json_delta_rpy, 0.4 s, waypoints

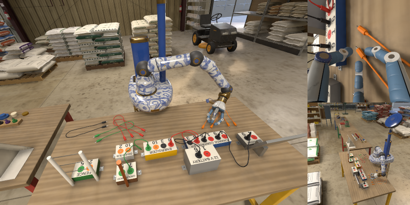R 342 409 33, 56 -58 -60, -42 43 -80, 29, tips 0 -22 147, 19 11 147, -19 11 147. Base. Camera 949 -45 714, -80 9 -60, 15 99 -6

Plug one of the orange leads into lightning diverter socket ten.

{"arm": {"position": {"x": 9.7, "y": -3.7, "z": -16.3}, "rotation": {"roll": 0.0, "pitch": -0.2, "yaw": 0.3}, "thumb": {"thumb_x": 0.0, "thumb_y": 0.0, "thumb_z": -0.2}, "index": {"index_x": -0.2, "index_y": -0.2, "index_z": 0.0}, "middle": {"middle_x": 0.3, "middle_y": -0.1, "middle_z": -0.1}}, "base": {"forward": 0.0, "left": 0.1, "turn_left": 0.0}}
